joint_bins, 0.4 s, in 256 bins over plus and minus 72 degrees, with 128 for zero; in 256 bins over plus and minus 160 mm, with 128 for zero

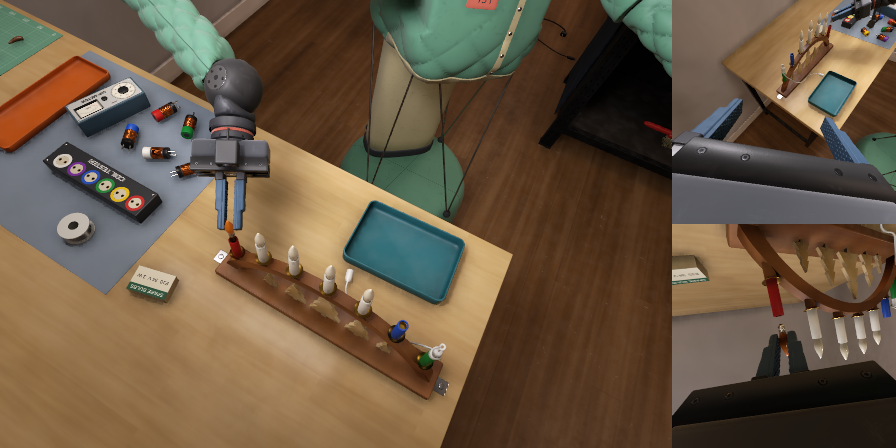R joints 99 107 -101 135 -148 42 -118, 605 -598 160, 91 -13 -40, 14 99 0, 12. L joints 74 23 -44 97 93 -81 142, 803 -61 335, 8 -78 -63, -95 13 -28, 110. Torso joints 523. Camera 916 -524 680, -48 14 -87, 17 98 7

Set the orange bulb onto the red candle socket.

127 128 126 128 125 127 130 21 128 128 128 128 128 128 128 255 128
